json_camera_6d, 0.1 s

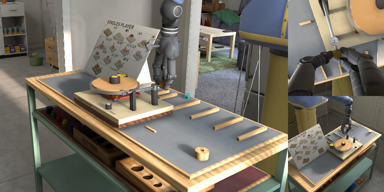R 74 -48 1262, -6 91 40, -33 -40 86, 6, tips 0 -17 175, 15 20 178, -15 3 176. Base. Camera 500, 3 -94 -33
{"arm": {"position": [0.074, -0.048, 1.262], "rotation": [-0.943, 0.077, -0.324, -0.327, -0.399, 0.856], "gripper": 0.006, "thumb": [0.000, -0.017, 0.175], "index": [0.015, 0.020, 0.178], "middle": [-0.015, 0.003, 0.176]}, "base": [0.000, 0.000, 0.000]}

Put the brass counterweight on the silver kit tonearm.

{"arm": {"position": [0.073, -0.047, 1.262], "rotation": [-0.943, 0.075, -0.325, -0.327, -0.399, 0.857], "gripper": 0.000, "thumb": [0.000, -0.005, 0.170], "index": [0.015, 0.005, 0.171], "middle": [-0.015, -0.001, 0.174]}, "base": [0.000, 0.000, 0.000]}
